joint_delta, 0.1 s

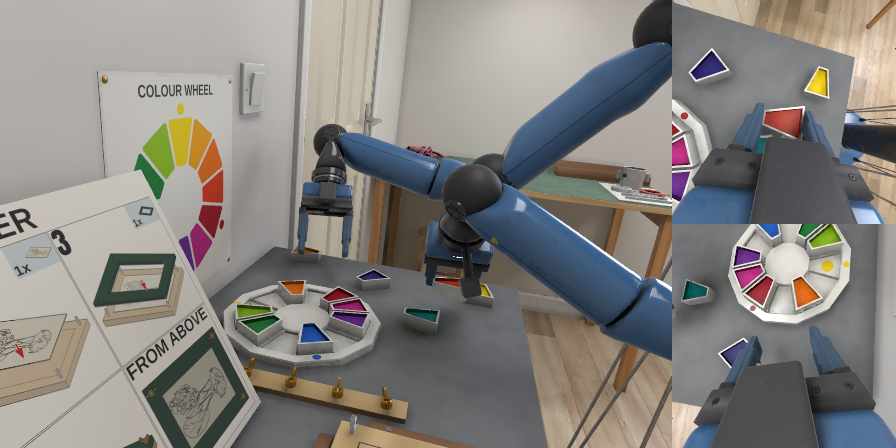R joints 14 35 68 39 -109 -92, 620 -208 870, 0 62 -79, 100 0 0, 70. L joints -29 10 107 36 -101 -59, 404 -112 870, -12 -60 -79, -98 19 1, 55. Torso joints 624. Base. Camera 606 625 1182, -1 -95 -30, -100 -2 7

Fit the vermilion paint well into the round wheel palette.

R547535437495527488500 L503500503465544567489 B500500500
